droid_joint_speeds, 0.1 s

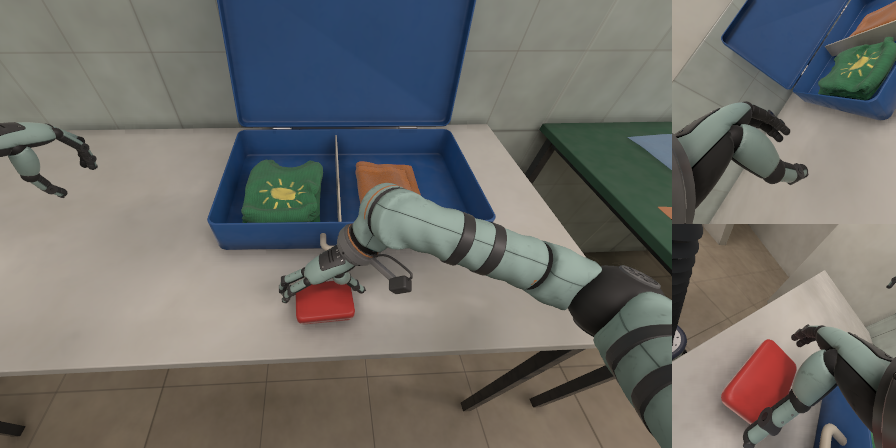R joints 65 39 -52 107 103 -79 -1, 438 0 48, 0 0 -100, -7 100 0, 81, tips 13 -25 94, 18 104 94, 4 105 96. L joints 63 99 -44 106 106 -52 24, 560 370 219, 17 -3 -98, -93 33 -17, 44, tips 12 -11 104, 18 -67 105, 3 -68 105. Torso joints 175. Base. Head -3 36. Camera 192 -3 508, 66 -4 -75, -5 -100 1

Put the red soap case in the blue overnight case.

[-0.13, -0.04, -0.04, -0.05, -0.13, 0.08, -0.12, 0.00, 0.000, -0.030, -0.011, 0.000, 0.000, 0.000, 0.000, 0.000, 0.000, 0.00, 0.00, 0.00, 0.00, 0.00, 0.00, 0.00, 0.45, 0.000, 0.000, 0.000, 0.000, 0.000, 0.000, 0.000, 0.000, 0.000, 0.000, 0.000, 0.000, 0.00, 0.00, 0.00]
